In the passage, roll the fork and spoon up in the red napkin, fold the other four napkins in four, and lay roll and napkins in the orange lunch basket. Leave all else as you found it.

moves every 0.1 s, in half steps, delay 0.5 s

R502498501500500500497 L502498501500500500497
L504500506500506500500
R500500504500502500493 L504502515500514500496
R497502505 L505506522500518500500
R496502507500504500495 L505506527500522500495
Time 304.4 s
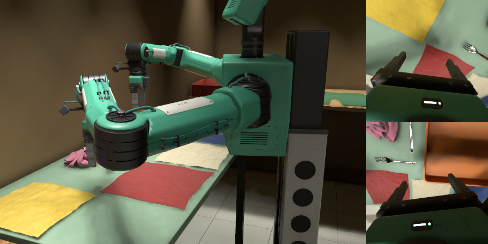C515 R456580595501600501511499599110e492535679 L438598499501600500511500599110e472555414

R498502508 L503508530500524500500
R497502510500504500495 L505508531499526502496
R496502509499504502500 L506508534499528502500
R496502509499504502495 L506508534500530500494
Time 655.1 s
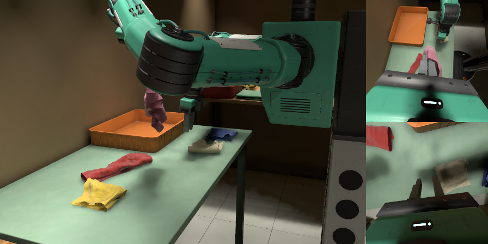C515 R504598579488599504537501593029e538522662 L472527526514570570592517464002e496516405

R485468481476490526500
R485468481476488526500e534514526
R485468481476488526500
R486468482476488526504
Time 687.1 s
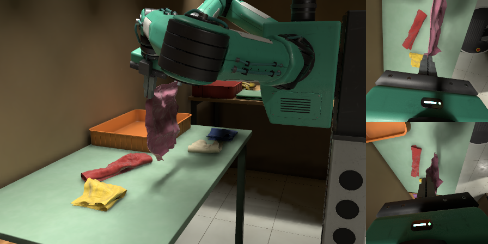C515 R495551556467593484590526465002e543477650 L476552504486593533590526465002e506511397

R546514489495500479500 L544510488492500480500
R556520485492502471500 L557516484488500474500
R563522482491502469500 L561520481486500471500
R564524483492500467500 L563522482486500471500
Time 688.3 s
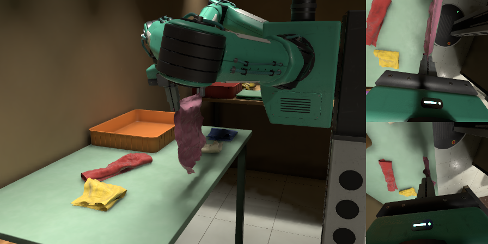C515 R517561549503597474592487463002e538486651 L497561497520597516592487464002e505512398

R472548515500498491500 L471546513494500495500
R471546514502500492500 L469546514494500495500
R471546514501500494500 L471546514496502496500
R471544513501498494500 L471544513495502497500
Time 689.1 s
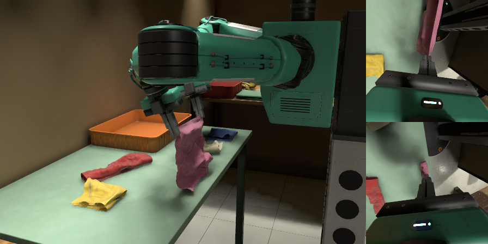C515 R515581550525593472587466465002e531505651 L495580498538593504588466466002e495514406

R469540514503498495500 L469540514496502498500
R467540513 L469540514496502500500
R468542515504498497500 L469540514496502500500
R468540515 L468538515496500500500
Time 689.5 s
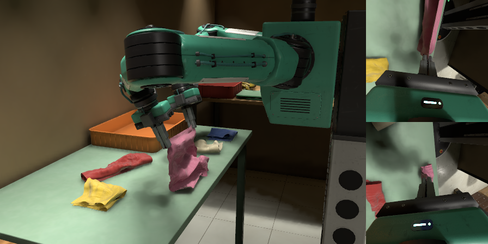C515 R508590553529592473586462466002e529513649 L488590501540592500586462466002e489516413

R466540514503498499500 L466540514496500503500
R465540516 L463538515496502503500
R463540515504500502500 L463538515498502504500e476514544
R463540517505500503500 L463538515497502505500e479512539
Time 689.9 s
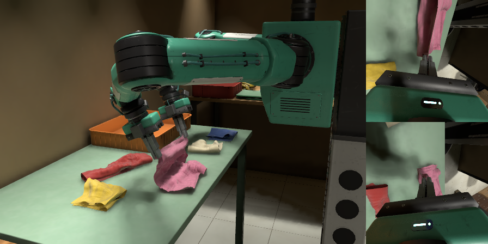C515 R502598556532591474585460466002e526519647 L482599504541591497585460466002e483518421

R465538516505498503500 L463538515e479516539
R466536514505498503500 L465536516497502505500
R468538515507498504500 L466536514496502507500
R469534514510496503500 L469532514495502511500
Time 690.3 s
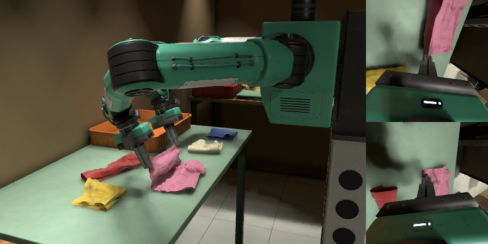C515 R493609559534591476585460466002e524525644 L473609507541591494585459466002e478522429

R474528512512496504500 L475528510494504513500
R486516506510498503500 L486516506
hold
L504498502499500502500
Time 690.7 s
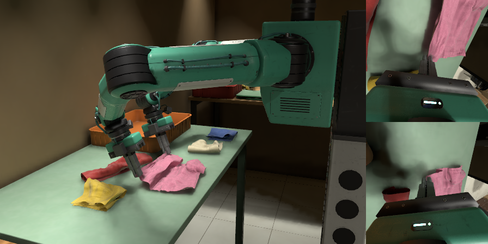C515 R485618563533592481586462466002e522530639 L465617510538592492586462466002e474524437

hold
hold
R504498500500498500510
R507498499
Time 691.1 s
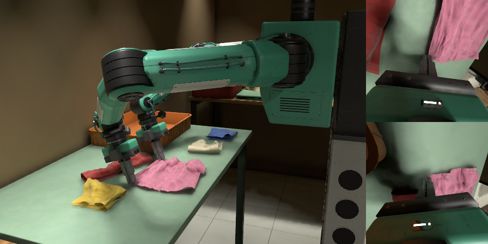C515 R480623564532594487587466465002e520532634 L460623512532594488587466465002e472527442

R510498498
R510496498499502502504
R507496499
R504494500500500500500
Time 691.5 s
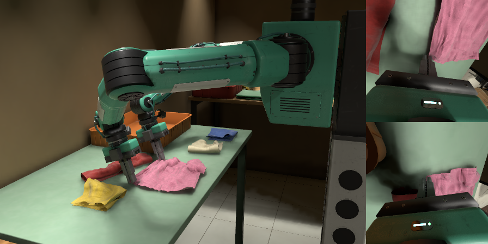C515 R480623564532594488587466465002e520532633 L460623512531594488588466465002e472527442

R502490501
R496484503501498503500
R493476505501498507500
R493468505503500508500
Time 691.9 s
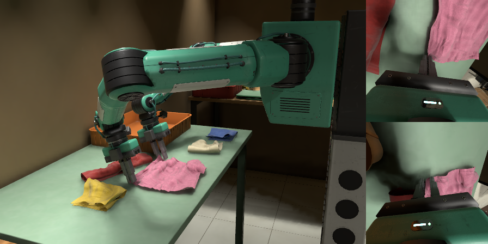C515 R481622564531594488587466465016e520532634 L460623512531594488588466465002e472527442

R496464504503500508500
R504466502502500510505
R526464497503500513500e505458512
R548460493505500513508 Le497496505
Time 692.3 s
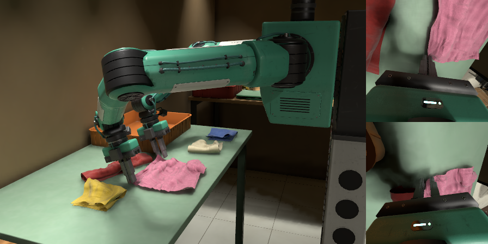C515 R480620564530595488588468466016e520531634 L460623512531594488588466465002e472527442

R569458487506500514500
R581462484506500514500
R583474481505500513500
R581486480504500511507
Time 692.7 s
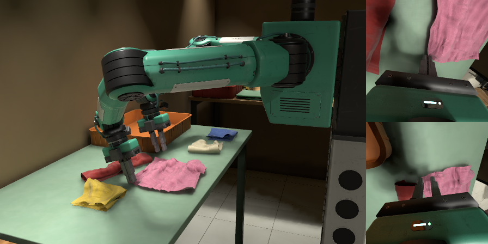C515 R480613565524597490590474465021e520525636 L460623512531594488588466465002e472527442

R582500478504500511500
R581510475504500511500
R581516475505500509500
R579518476503500508500
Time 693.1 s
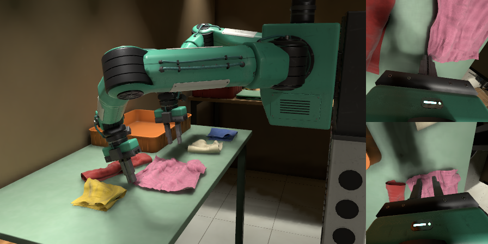C515 R495605561513599495592486464027e523512640 L460622512531594488588466465002e472526443

R569518478502500505500e484502470
R554516485502500505500e486502471
R530508493 L502498501
R514502498
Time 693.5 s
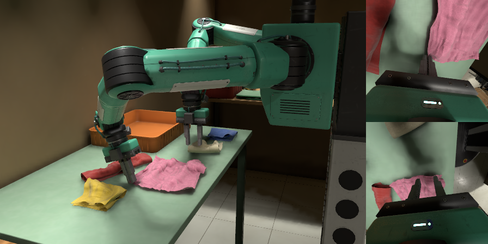C515 R512606556504600498593495464034e523507638 L460623512531594488588466465002e472526443

hold
hold
R492506494
R482512487
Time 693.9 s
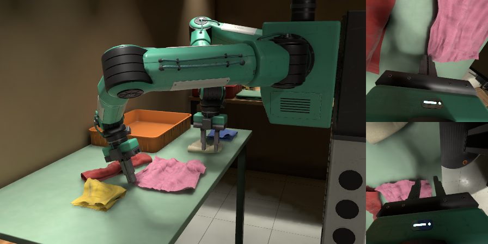C515 R525610552499600500593500464034e520506631 L460623512531594488588466465002e471525443

R477516484
R477518484501500498496
R478522485
R481524488
R487528494
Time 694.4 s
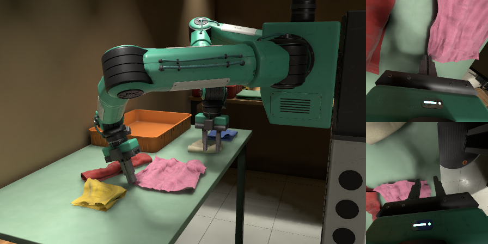C515 R524610551500600500593500464034e519507630 L460623512531594488588466465002e471525443

R493532496
R495532497
R496528498
R498516499
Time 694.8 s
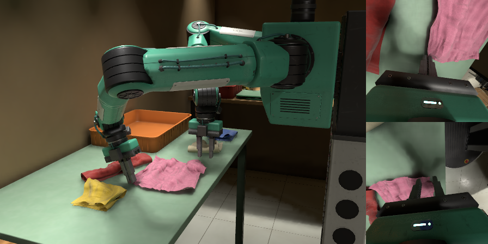C515 R519615548501600500593499464030e517511626 L460623512531594488588466465002e472525443

hold
hold
hold
R502500501
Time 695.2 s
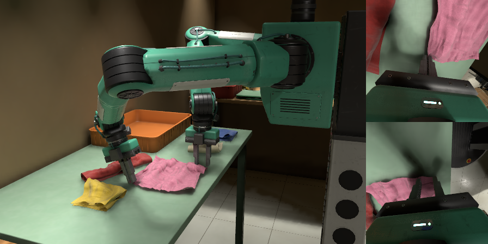C515 R517622546501600500593499464030e516517624 L460623512531594488588466465002e472525443

R502502501
R504504502
R504504502
R502504501
R502504501
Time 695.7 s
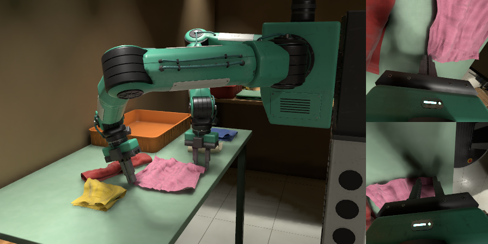C515 R516624546501600500593500464030e516518623 L460623512531594488588466465002e472525443

R502504501
hold
R502506501500500500496
R502504501
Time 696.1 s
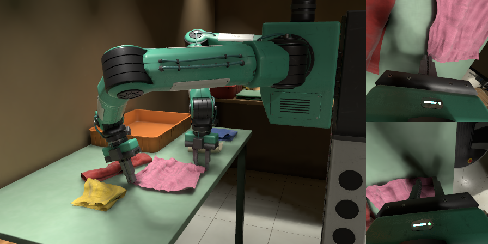C515 R516625546501600500593499464030e516519623 L460623512531594488588466465002e472525443

R502504501500500500496
hold
hold
hold
R502504501500500500496
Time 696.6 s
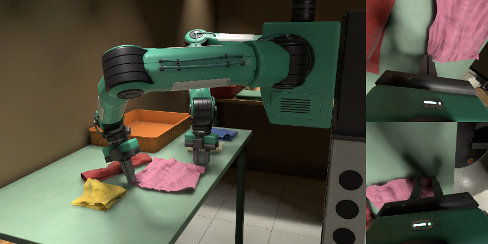C515 R516625546500600500593500464026e515519623 L460623512531594488588466465002e471525443

hold
R504504502500500500497
hold
hold
hold
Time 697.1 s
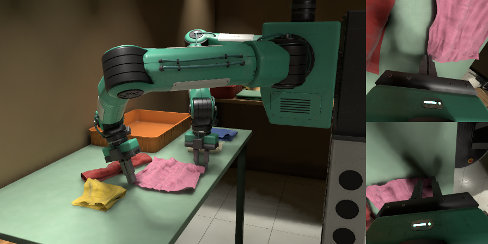C515 R516625546500600500593500464019e515519623 L460623512531594488588466465002e471525443

R502502501500500500496
R502504501
hold
hold
hold
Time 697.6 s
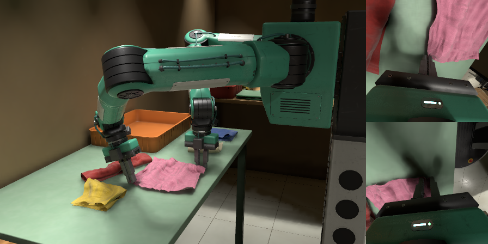C515 R516625546500600500593500464016e515519623 L460623512531594488588466465002e471525443

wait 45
R504504502498500499497
R504504502498500499497
R502504501500500500497
hold
R504504500500500500505
hold
R504504502500500500497
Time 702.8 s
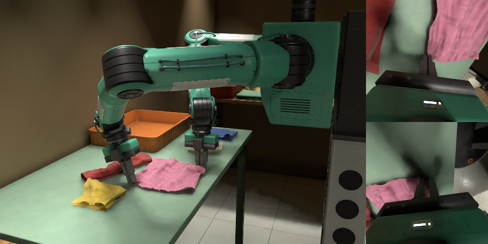C515 R516625546500600500593500464012e516519623 L460623512531594488588466465002e471525443

R502504501500500500497
hold
hold
hold
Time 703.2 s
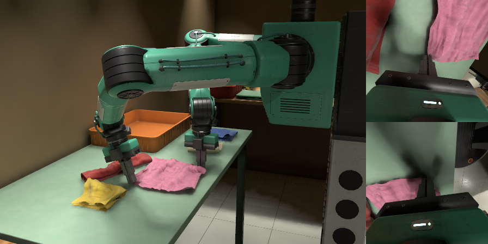C515 R516625546500600500593500464002e515519623 L460623512531594488588466465002e471525443

R502504501500500500505
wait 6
R504502502
R508500502
R510496503
R512494504499500502500
R512492504
R513492504
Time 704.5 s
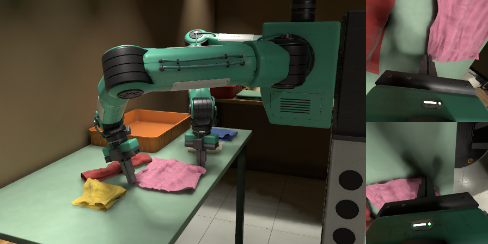C515 R516625546500600500593500464002e515519623 L460623512531594488588466465002e471525443

R512494504
R513498504
R514498503
R514498503
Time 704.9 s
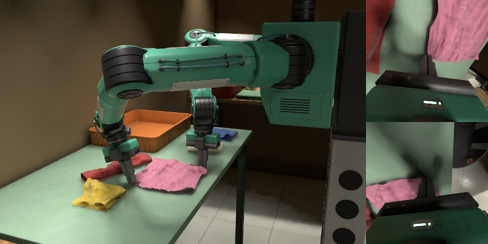C515 R518624546500600500593500464002e516519624 L460623512531594488588466465002e471525443

R513498504498500499500
R513500506
R513500504 L502498501
R514498503501500498500
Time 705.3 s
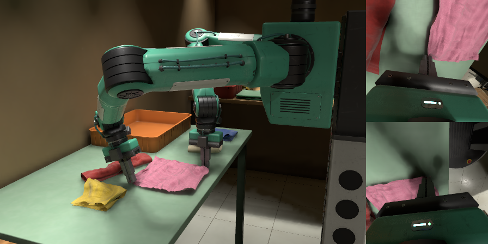C515 R520623547500600500593500464002e516518624 L460623512531594488588466465002e472525443

R513498504
R513500504
R513500504498500499500
R515498505
